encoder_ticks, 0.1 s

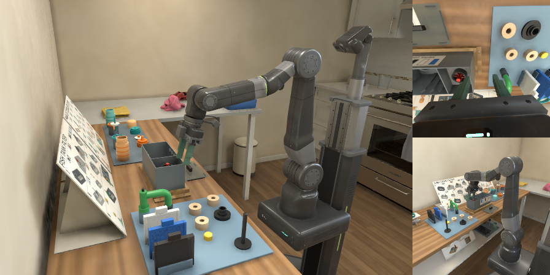R joints 7 17 83 2 64 -7, 533 -116 158, 27 0 -96, 2 100 0, 52. Torso joints 341. Base. Camera 908 745 573, -45 -83 -34, -88 47 3
2127,2240,2993,2070,2781,1974,52,341,0,0,2048

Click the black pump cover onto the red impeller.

2063,2193,3070,2069,2728,2003,52,341,0,0,2048
